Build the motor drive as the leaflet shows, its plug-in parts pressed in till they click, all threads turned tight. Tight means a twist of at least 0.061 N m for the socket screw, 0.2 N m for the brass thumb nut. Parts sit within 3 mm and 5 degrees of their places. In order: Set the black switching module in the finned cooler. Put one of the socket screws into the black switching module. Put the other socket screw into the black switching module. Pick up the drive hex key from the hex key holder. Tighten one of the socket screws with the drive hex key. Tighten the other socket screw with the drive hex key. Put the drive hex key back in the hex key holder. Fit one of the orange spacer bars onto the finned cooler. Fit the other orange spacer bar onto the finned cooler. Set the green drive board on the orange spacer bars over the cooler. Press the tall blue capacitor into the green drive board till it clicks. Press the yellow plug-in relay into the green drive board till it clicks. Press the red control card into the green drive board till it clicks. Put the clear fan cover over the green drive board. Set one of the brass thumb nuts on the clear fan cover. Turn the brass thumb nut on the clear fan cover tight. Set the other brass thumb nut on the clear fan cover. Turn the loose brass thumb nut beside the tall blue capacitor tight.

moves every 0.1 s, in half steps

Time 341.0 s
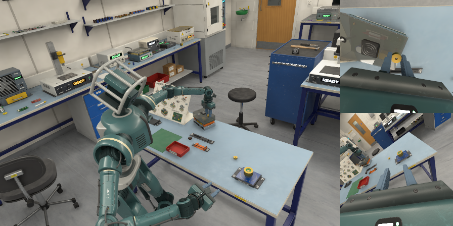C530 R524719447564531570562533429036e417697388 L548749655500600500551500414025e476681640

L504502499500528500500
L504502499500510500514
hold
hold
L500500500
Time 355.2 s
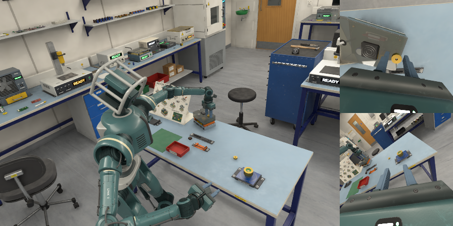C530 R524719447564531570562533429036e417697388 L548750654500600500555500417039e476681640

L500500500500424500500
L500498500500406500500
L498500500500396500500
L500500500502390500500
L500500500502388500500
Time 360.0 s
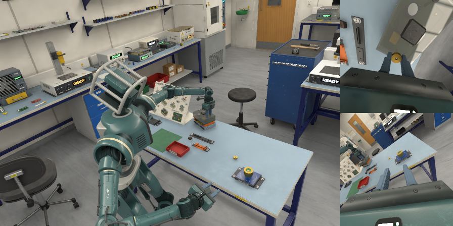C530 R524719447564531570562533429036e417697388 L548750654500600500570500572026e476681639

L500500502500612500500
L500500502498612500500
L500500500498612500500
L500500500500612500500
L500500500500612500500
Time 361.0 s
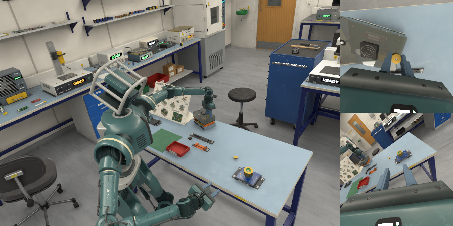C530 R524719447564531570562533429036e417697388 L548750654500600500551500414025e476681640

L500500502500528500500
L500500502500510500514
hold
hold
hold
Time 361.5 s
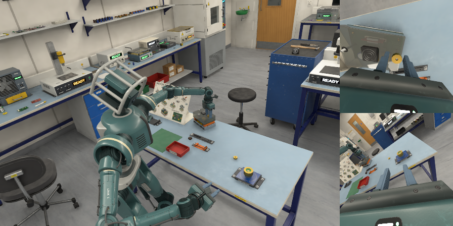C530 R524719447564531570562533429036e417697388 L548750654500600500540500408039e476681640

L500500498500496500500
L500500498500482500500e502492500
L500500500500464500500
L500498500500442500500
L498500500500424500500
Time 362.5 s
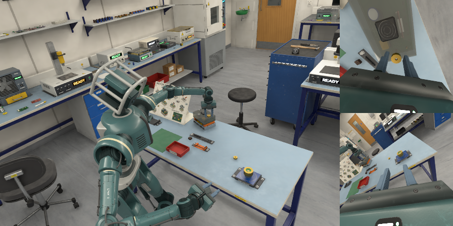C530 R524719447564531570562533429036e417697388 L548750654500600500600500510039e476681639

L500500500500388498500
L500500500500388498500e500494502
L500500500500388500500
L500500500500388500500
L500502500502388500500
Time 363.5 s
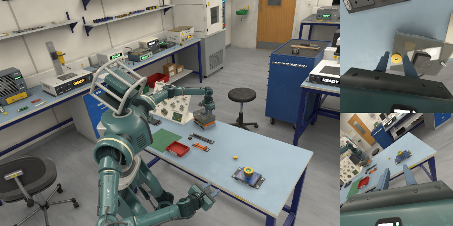C530 R524719447564531570562533429036e417697388 L548750654500600500458500591039e476681639

L500498500500390500500
L500500500500388500500
L500500500500390500500
L500500500500400500500
L500500500500412500500
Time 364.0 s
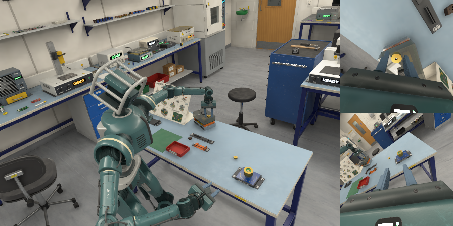C530 R524719447564531570562533429036e417697388 L548750654500600500400500510039e476681639

L500500500502430500500
L500500500502448498500
L500500500500472498500
L500500502500490500483
hold
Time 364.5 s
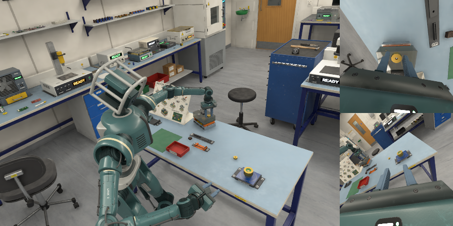C530 R524719447564531570562533429036e417697388 L548750654500600500402500478031e476681640

hold
hold
L500500500
hold
L500500500500500500494
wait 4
L500500500500518500500
L500500500500538500500
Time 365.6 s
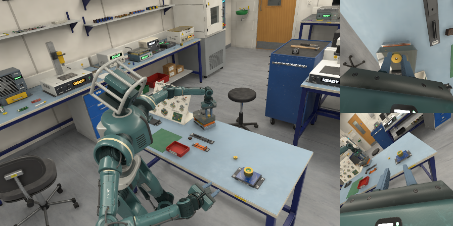C530 R524719447564531570562533429036e417697388 L548750654500600500401500486026e476681639

L500500500500560500500e502494500
L500500500498576500500
L500500500498594500500
L500500500500604500500
L500500500500610500500
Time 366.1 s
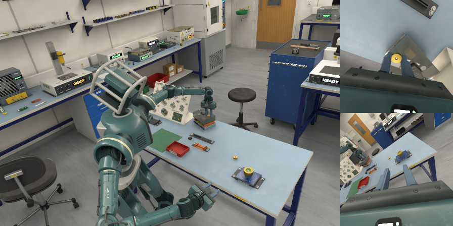C530 R524719447564531570562533429036e417697388 L548750654500600500414500552026e476680639

L498500500500612502500
L498500500500612502500
L498500500500612502500
L498500500500612502500e500494500
L498500502500612502500
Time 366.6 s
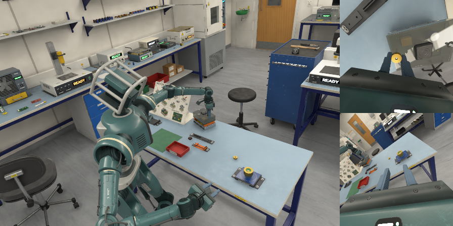C530 R524719447564531570562533429036e417697388 L548750654500600500497500600026e476681639

L498500502500612502500
L498500502498612502500
L498500502498612502500
L498500502500610500500
L500500500500610500500
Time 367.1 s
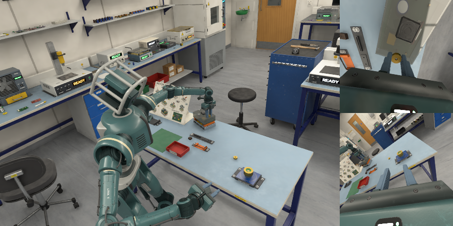C530 R524719447564531570562533429036e417697388 L548750654500600500587500548025e476681640

L500500500500612500500
L500500500500612500500
L500500500500612500500e504494501
L500500500500612502500
L500500500498610502500
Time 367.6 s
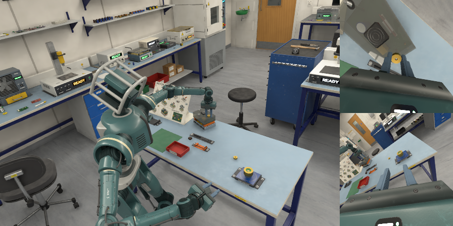C530 R524719447564531570562533429036e417697388 L548750654500600500588500452025e476680640

L500500500498602502500
L500500500500588500500
L500500502500570500500
L500500502500552500500
L500500502500528500500
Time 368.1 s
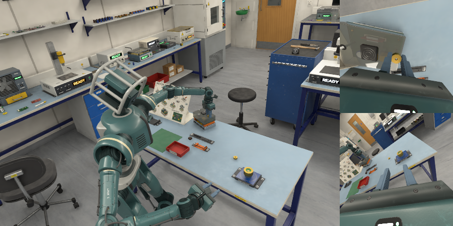C530 R524719447564531570562533429036e417697388 L548750654500600500541500409025e476681639

L500500502500510500514
hold
hold
hold
L500500498500496500500
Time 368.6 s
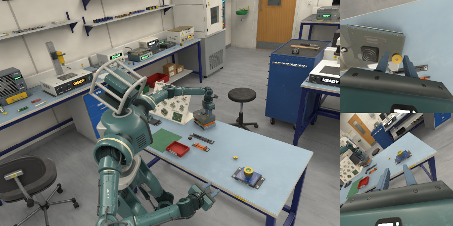C530 R524719447564531570562533429036e417697388 L548750654500600500540500408039e476681640

L500500498500482500500
L500500500500464500500
L500500500500442500500
L500500500500424500500
L500500500500406500500
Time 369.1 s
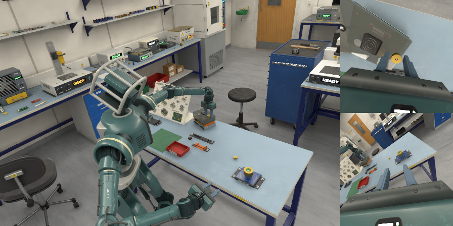C530 R524719447564531570562533429036e417697388 L548750654500600500572500430039e476681639

L500500500500394500500e500494500
L500500500502390500500
L500498500502390500500
L500500498500388500500
L500500500500388498500
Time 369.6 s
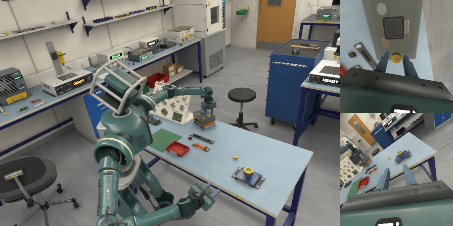C530 R524719447564531570562533429036e417697388 L548750654500600500595500530039e476681639

L500502500502388500500
L500500500502388500500
L500500500500388500500
L500500500500388498500e500494502
L500500500500388498500
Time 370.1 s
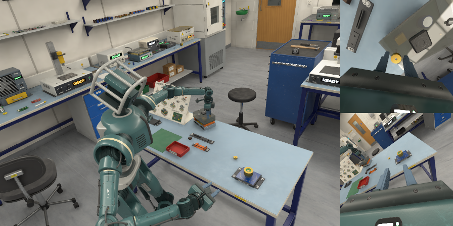C530 R524719447564531570562533429036e417697388 L548750654500600500527500596039e476681639

L500498500500388500500
L498500500500388500500
L500500500502390500500
L500500500502390500500
L500500500500388500500
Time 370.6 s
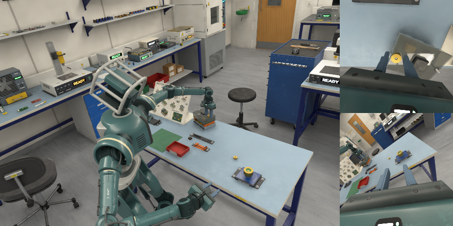C530 R524719447564531570562533429036e417697388 L548750654500600500434500575039e476681639

L500500500500388498500e500494502
L500500500500390498500
L500500500500400500500
L500500500500412500500
L500500500500430500500
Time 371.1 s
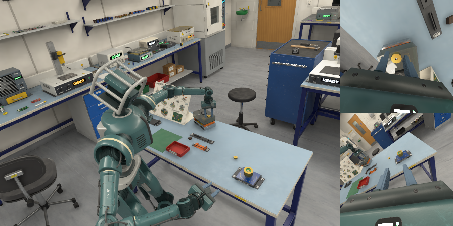C530 R524719447564531570562533429036e417697388 L548750654500600500400500496039e476680639

L500500500500448500500
L500500500500472500500
L500500500500490500483
hold
hold
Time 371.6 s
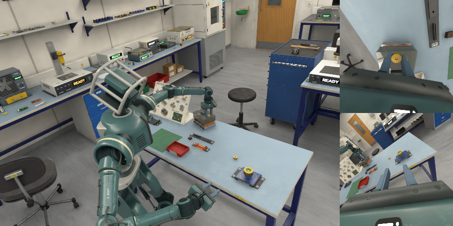C530 R524719447564531570562533429036e417697388 L548750654500600500402500478026e476681639

hold
hold
L500500500500500500494
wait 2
L500500500500518500500
L500500500500538500500
L500500500500560500500
L500500500500576500500
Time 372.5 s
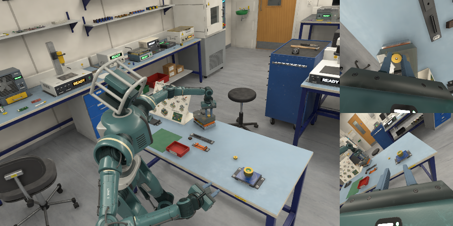C530 R524719447564531570562533429036e417697388 L548750654500600500400500495026e476681639

L500500500500594500500
L500500500500606500500
L500500500500610500500e502494500
L498500500500612500500
L498500500498612502500
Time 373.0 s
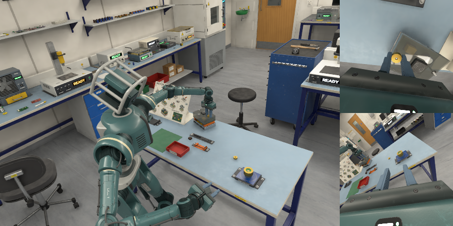C530 R524719447564531570562533429036e417697388 L548750654500600500433500574026e476680640

L498500500500612502500
L498500502500612502500
L498500502500612500500
L498500502500612502500
L498500502500610502500
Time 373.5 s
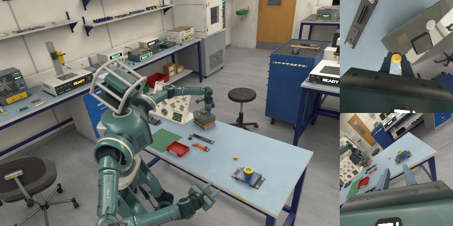C530 R524719447564531570562533429036e417697388 L548750654501600500527500596026e476681639

L500500502500610502500
L500500502500612500500e500494502
L500500500498612500500
L500500500498612500500
L500500500498612500500
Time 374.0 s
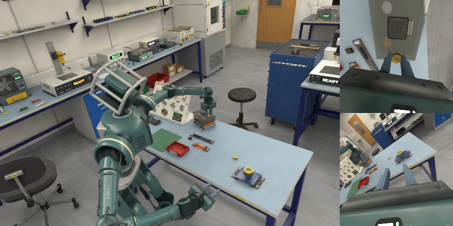C530 R524719447564531570562533429036e417697388 L548750654500600500595500530025e476681640

L500500500500612500500
L500500500500612500500
L500500500500610502500
L500500500500602502500
L500500500500588502500
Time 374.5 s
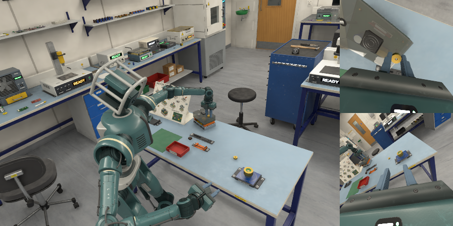C530 R524719447564531570562533429036e417697388 L548750654500600500572500431025e476681640

L500500500500570502500e500494498
L498500502500552500500
L498500502500530500500
L498500502500510500514
hold
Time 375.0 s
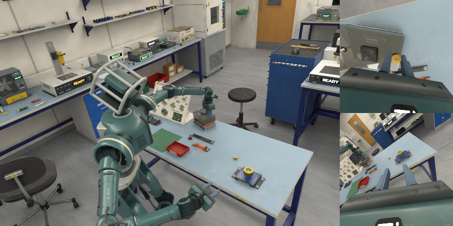C530 R524719447564531570562533429036e417697388 L548750654500600500540500408029e476680640

L500500500
hold
L502500498500498500500
L500500500500482500500
L500500500500464500500
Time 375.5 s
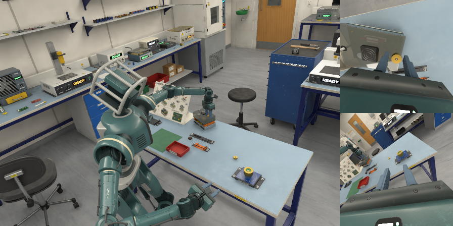C530 R524719447564531570562533429036e417697388 L548750654500600500544500410039e476680640

L500500500500442500500
L500500500500424500500
L500500500500406500500
L500500500500394500500
L500500500500388500500
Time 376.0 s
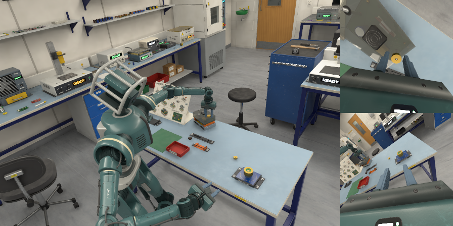C530 R524719447564531570562533429036e417697388 L548750654500600500592500462039e476681639

L500500500502388500500
L500500500502388500500e498494500
L500500500500388498500
L500500500500388498500
L500500500500388500500
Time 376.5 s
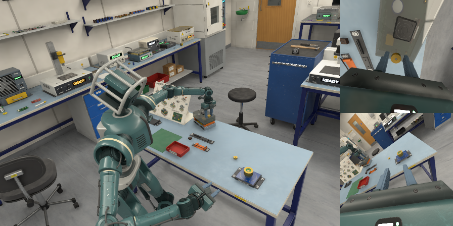C530 R524719447564531570562533429036e417697388 L548750654501600500582500557039e476681640

L500500500500388500500
L500500500500386500500
L500500500502386500500
L500500500502388500500e504494499
L500500500500388500500
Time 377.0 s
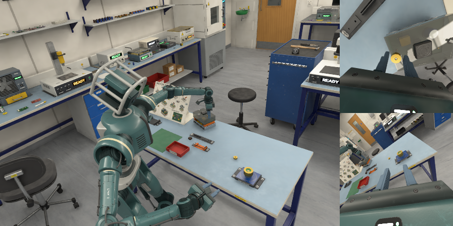C530 R524719447564531570562533429036e417697388 L548750654500600500495500600039e476681639

L500500500500388498500
L500500500500388500500
L500500500500388500500
L500500500500388500500
L500500500502388500500
